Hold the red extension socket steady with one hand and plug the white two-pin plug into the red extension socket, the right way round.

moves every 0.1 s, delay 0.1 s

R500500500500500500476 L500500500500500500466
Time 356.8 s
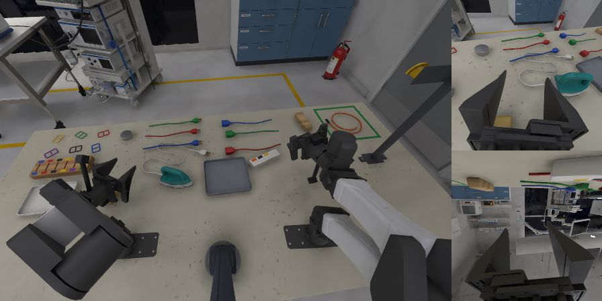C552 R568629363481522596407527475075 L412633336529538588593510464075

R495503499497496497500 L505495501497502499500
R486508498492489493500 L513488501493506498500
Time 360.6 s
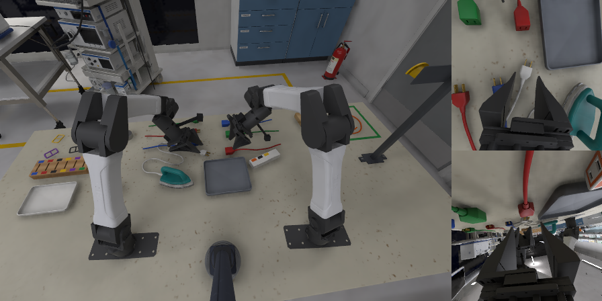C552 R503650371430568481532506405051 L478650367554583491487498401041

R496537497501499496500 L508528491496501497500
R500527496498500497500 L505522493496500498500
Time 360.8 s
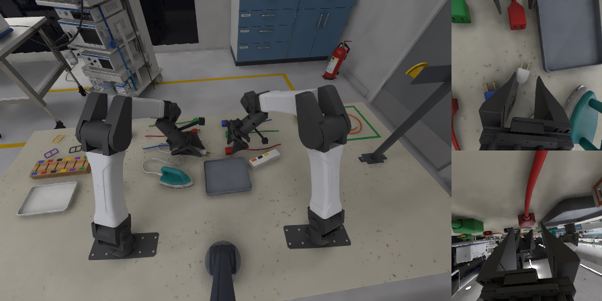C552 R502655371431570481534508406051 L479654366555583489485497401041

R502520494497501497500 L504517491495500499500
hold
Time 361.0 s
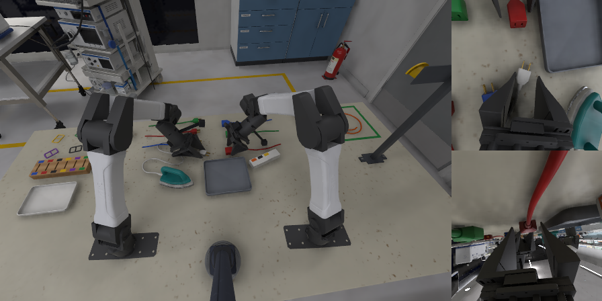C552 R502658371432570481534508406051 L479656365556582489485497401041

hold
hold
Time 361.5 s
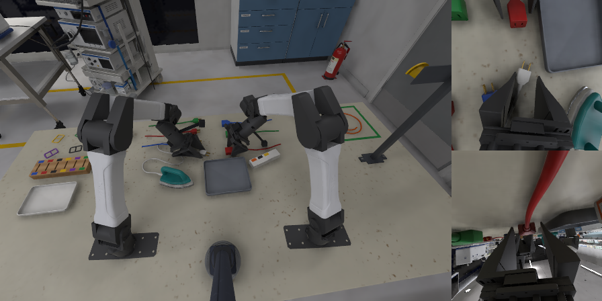C552 R502658370432571481534507406051 L479656365556582489485497401041

R495485499502500504460 L505494500509500495500
R495485499502499504460
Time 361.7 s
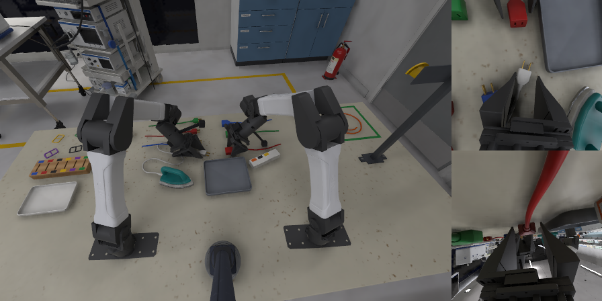C552 R502658370432571481534507406041 L479655366556582491485500401030

L503495497
R494485499502500504500 L502495497501499498500
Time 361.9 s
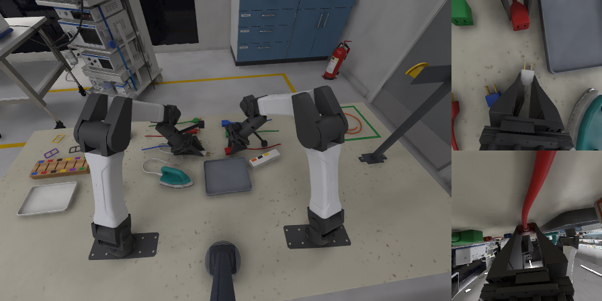C552 R502658370432570481533507406030 L480655366558582495485504401023

R486483502502506503500 L494493500500494499500
R476481506502512503500 L486490504500489500500
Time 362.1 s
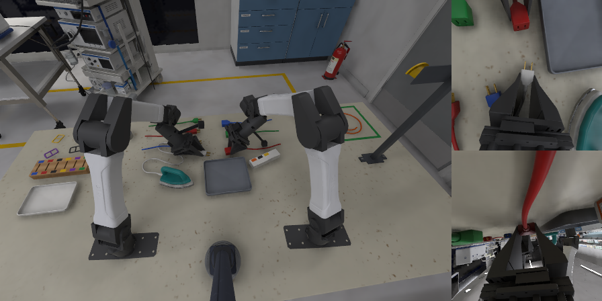C552 R502658370432570481534507406030 L480655366558581496485505401023

R459482509501516504500 L476487505500484501500
R444486511502518505500 L468485504500481500500
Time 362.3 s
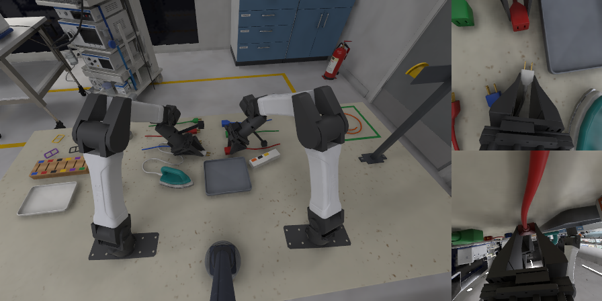C552 R501657371431570482531507405030 L479655367558581497487506401023

R436489509502517505500 L461487506501479500500
R435491507502516505500 L460491509503479500500
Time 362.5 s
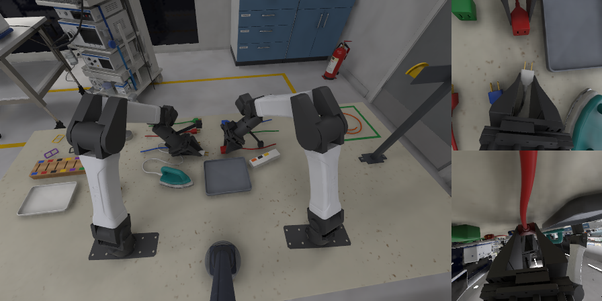C552 R495656371429569486525507404030 L476654366558581500494504400023

R440495505502515505500 L467496512505481500500
R448501505501514504500 L476501512505483500500
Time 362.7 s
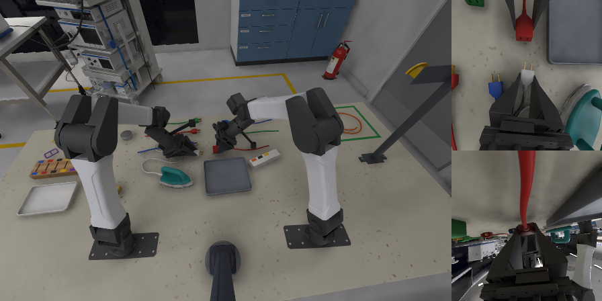C552 R487655370427568491520508402030 L470653366558581504503503400023

R462512502500511502500 L489504507
R477520498498508499500 L499504502503492500500
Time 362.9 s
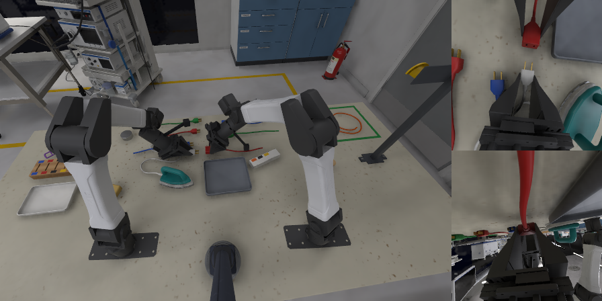C552 R479654369426567494516509402030 L466653367558581509511504401023

R490521496498505498500 L503502499502496501500
R498518495498502497500 L502502496500498501500
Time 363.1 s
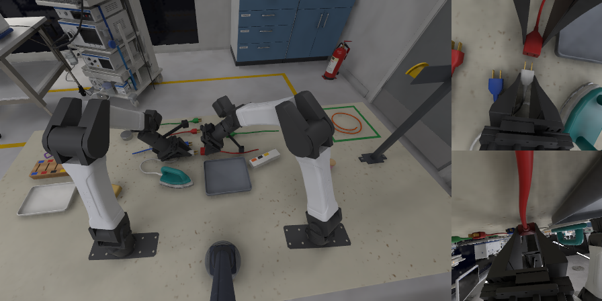C552 R475655369425566496512508401030 L465654367558580512514505401023

R501515495
L500502495
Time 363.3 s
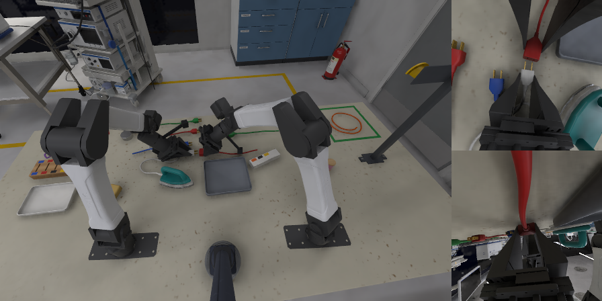C552 R474656369425567497511508401030 L466654367558580513515505401023

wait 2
L501502497504504503500
L502501498508508504500
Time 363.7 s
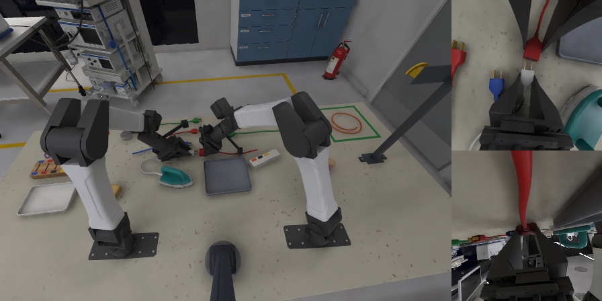C552 R474657368426567497511508401030 L466654367558580513515505401023

L503501498511510505500
L503501498511511505500
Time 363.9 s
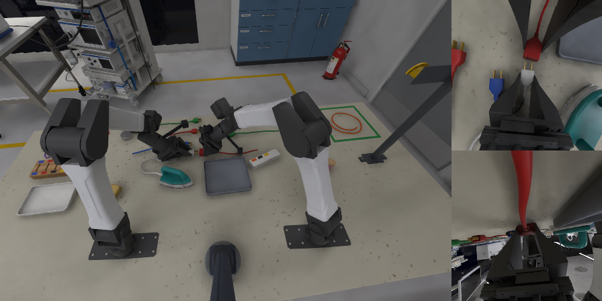C552 R474657368426567497511508401030 L466654367558580513514506401023

hold
L503499500507505503500
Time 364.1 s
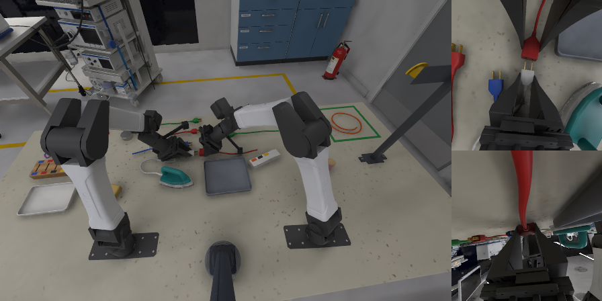C552 R474657368426567497511508401030 L466654366558581513510509401023

L503499501505503502500
hold
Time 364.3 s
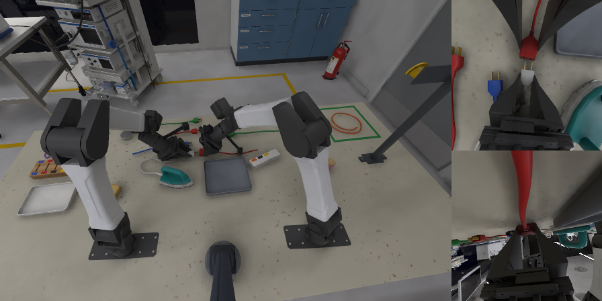C552 R474657368426567497511508401030 L466654366557581513508511401023

hold
R498510494502496498500
R496507494504493499500
R495507494
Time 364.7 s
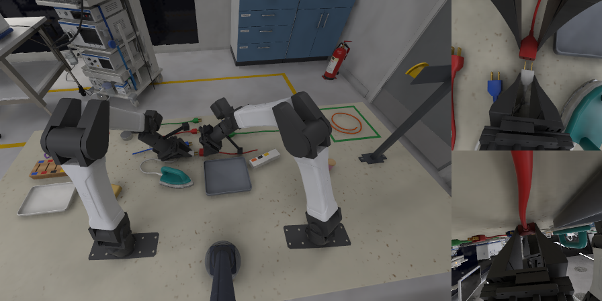C552 R474657368426567497511508401030 L466654366557581513508511401023

R496507493503495499500
R497507494
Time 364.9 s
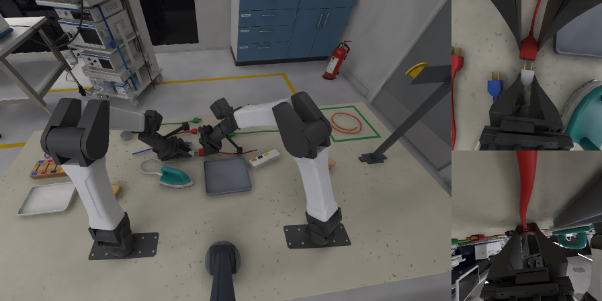C552 R473657368426567497513510401030 L466654366557581513508511401023

hold
hold
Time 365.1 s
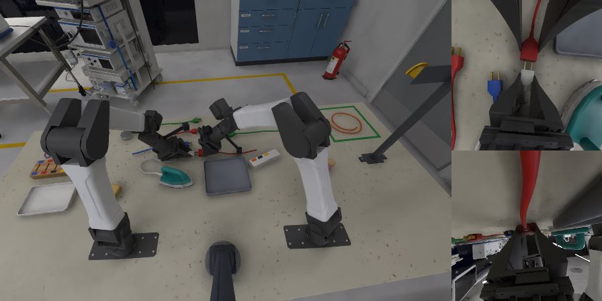C552 R473656368426567496515511402030 L466654366557581513508511401023

R498507494500498499500
R497507493
L504498501502500501500
L506498500499498500500
L507498500498497500500
R498508494 L508498500497496500500
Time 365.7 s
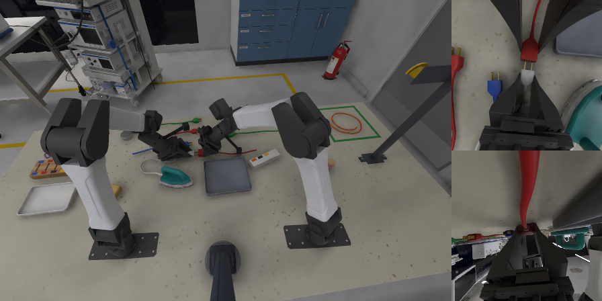C552 R473656368425567496515511402030 L466654366557581513508511401023

L508498499498498500500
L508498498499499500500
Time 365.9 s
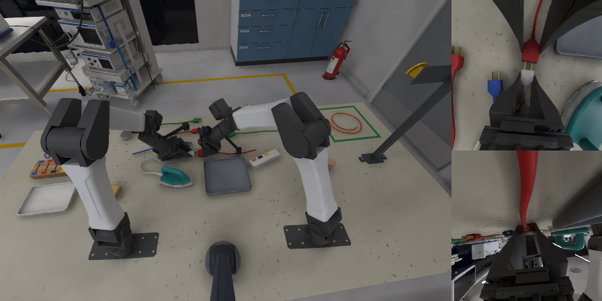C552 R473656368426567496515511402030 L466654366557581513509510401023

hold
hold
hold
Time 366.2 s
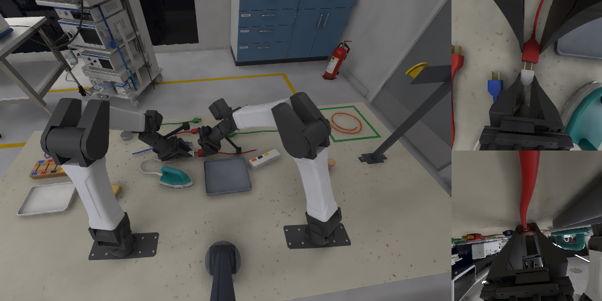C552 R473656368426567497515511402030 L466654366557581514510510401023

R508525495499501493500 L518493487497505495500
R514539497498503489500 L531489477494510491500
R510543500501503490500 L546482465492515486500
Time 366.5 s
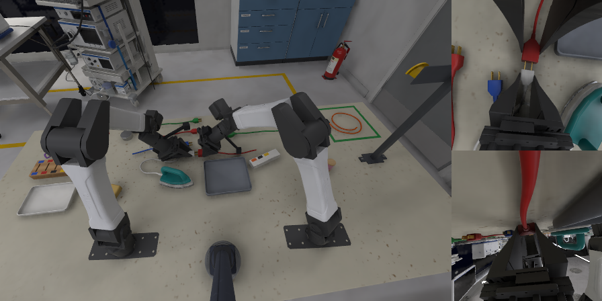C552 R473657368426567496515511402030 L467654366557581513510510401023

R502542502503502492500 L560474455490519480500
R489534499505498497500 L569465450490523475500
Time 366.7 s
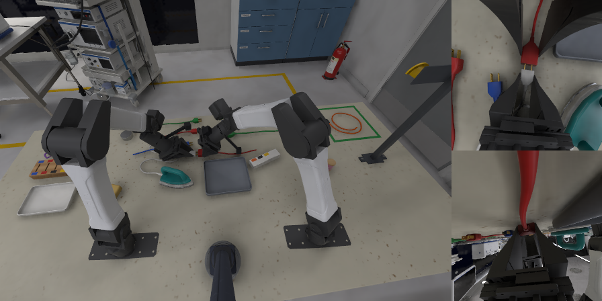C552 R473657368426567497515511402030 L469654366557581513508510401023

R476526496507495502500 L577456446490526469500
R468520494508493505500 L580450443490528466500
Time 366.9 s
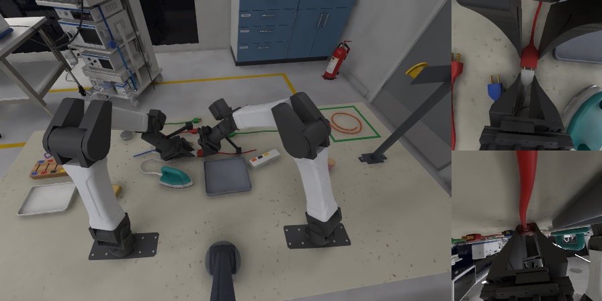C552 R473657368426567497515511402030 L471654366558581513508510401023

R463516492508492507500 L582446440490530464500
R462516492508492507500 L580445440
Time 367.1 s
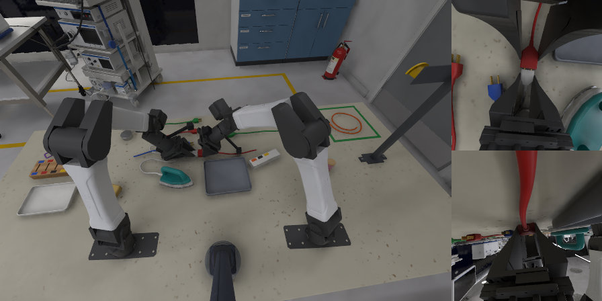C552 R472657368426567496515511402030 L472653366558581513507511401023

R464517494 L574448441
R476525498508495502500 L564457446489525470500
R490535502506499497500 L552468452489520476500
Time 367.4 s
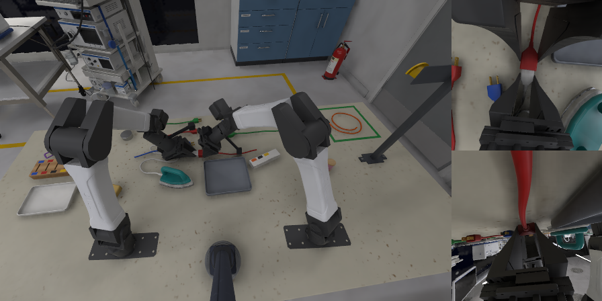C552 R473657367426567496514510402030 L471654366556582512507509401023

R503542503504501492500 L539478460489516483500
R514546502501503489500 L526487469490511489500
R516538499499503490500 L513492483494506494500
R516529495497502491500 L501496496497501499500
R521528496496503490500 L489502503498497504500
R525527497495504489500 L481506507498494508500
R516519498497503492500 L487503507499496506500
R504510497499500497500 L495499505500498503500
R501508497500500498500 L499497504500499502500
L500497503
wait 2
R503509499500500497523 L498498504500499502524
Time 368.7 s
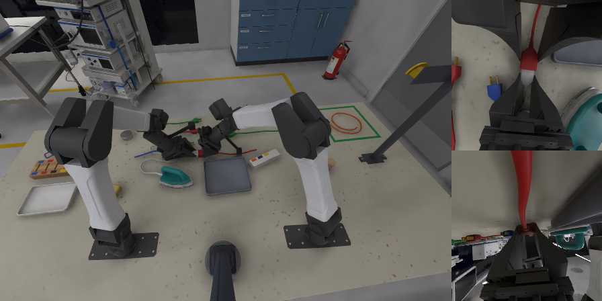C552 R473657367426567496514510402030 L470654366556582512508510401023

hold
hold
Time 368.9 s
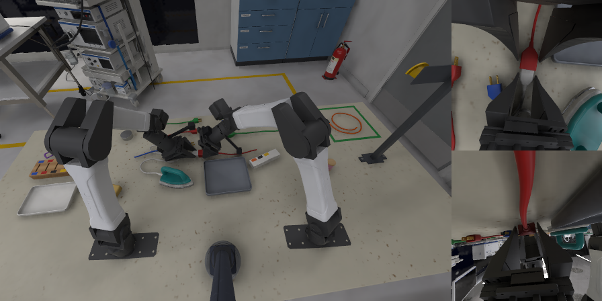C552 R473657367426567496514510402049 L470654366555582512508509401040

L498497504500499501500
R505498498499500498500 L497489503
R506477501499500500500 L495475500500500499500
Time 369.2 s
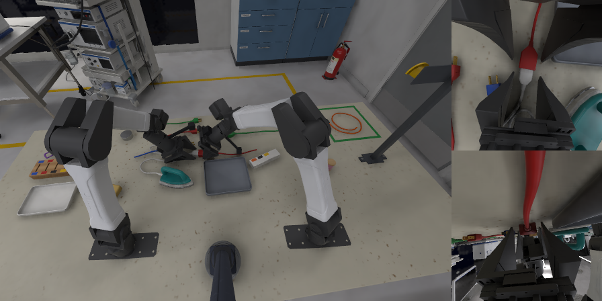C552 R473657368426567497514511402053 L470654366555583512508509401047

R511460500499499501500 L492462497500501499500
R516446497498498500500 L488450494500502499500
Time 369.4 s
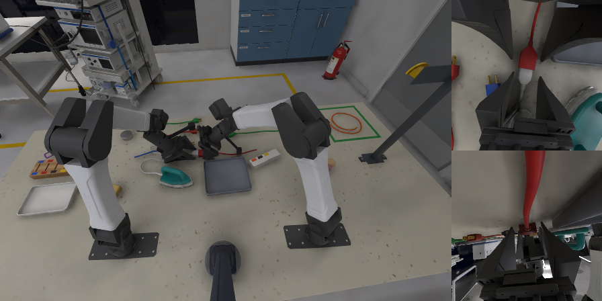C552 R473656368426567497514511402053 L470654366555583511508508401047

R520434498 L483441493501503499500
R525429501502497503500 L478441492502504499500
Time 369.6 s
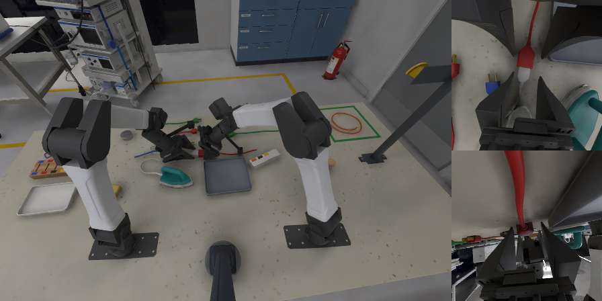C552 R475655367428569495514507401053 L468650365555583510508506401047

R529435502 L475448491502504498500
R532448501502497503500 L472458491502504498500
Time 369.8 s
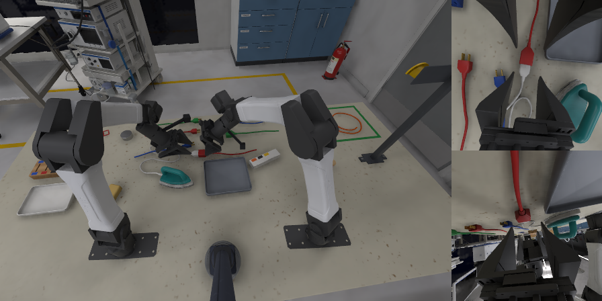C552 R478646367427568495514508401053 L466643366554583512508509401047

R532464499 L474467494503503499500
R529481496500498500500 L479473498504502499500
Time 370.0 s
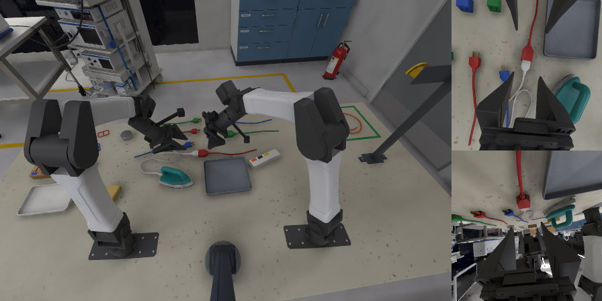C552 R482638369426567496514510402053 L461637365554583512508509401047

R522489495499498500500 L486477501
L493480502505502498500
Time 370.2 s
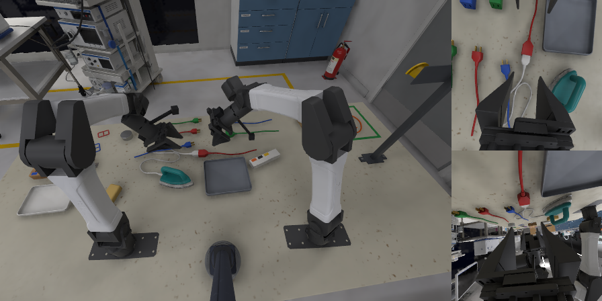C552 R486636369426567496514510401053 L457635365554583512508509401047

R509495492
R507496492
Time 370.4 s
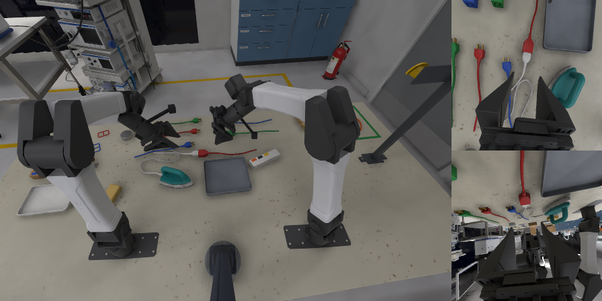C552 R488635369426568496514510402053 L456634365554583512508509401047

hold
hold
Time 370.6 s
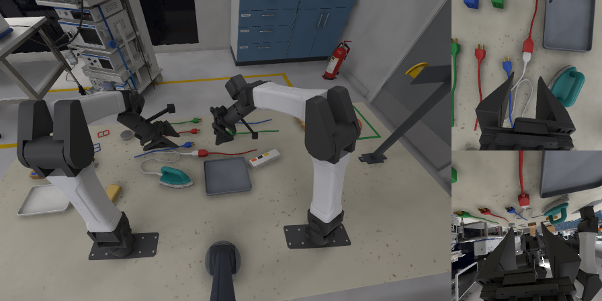C552 R488635369427568496515509402053 L455634365554583512507510401047

L500485502
hold
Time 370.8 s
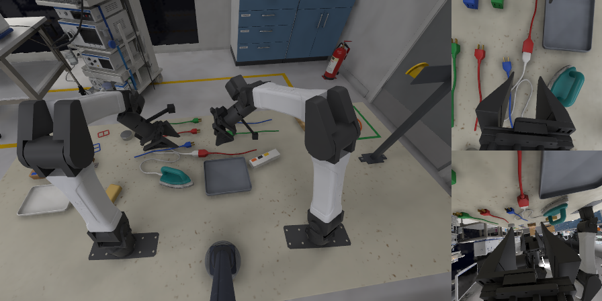C552 R488636369427568495515509402053 L455634365554583512507510401047

hold
hold
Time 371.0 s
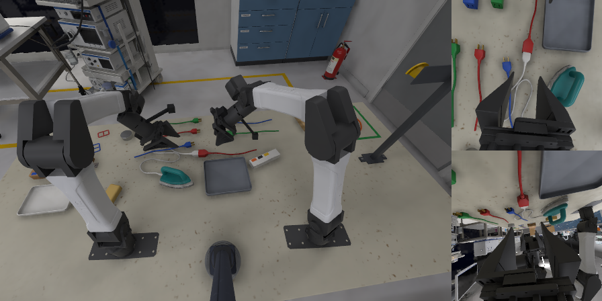C552 R488636369427568495515509402053 L455634365554583512507510401047

hold
hold
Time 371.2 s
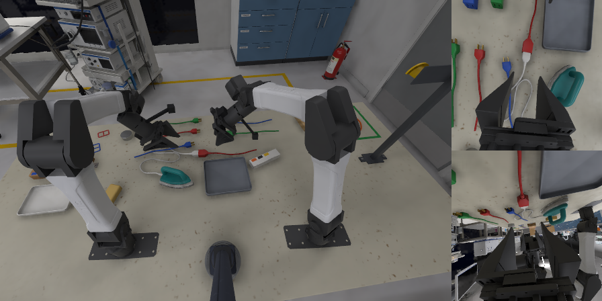C552 R488636369427568495515509402053 L455634365554583512507509401047

hold
hold
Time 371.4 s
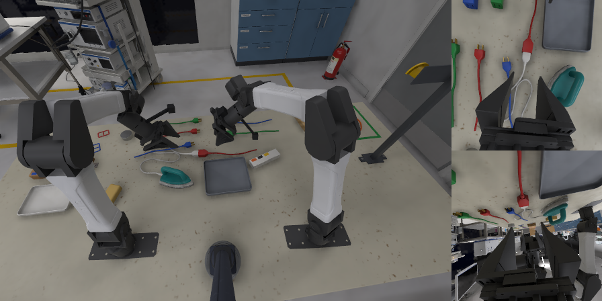C552 R488636369427568495515509402053 L455634365554583512507509401047

done
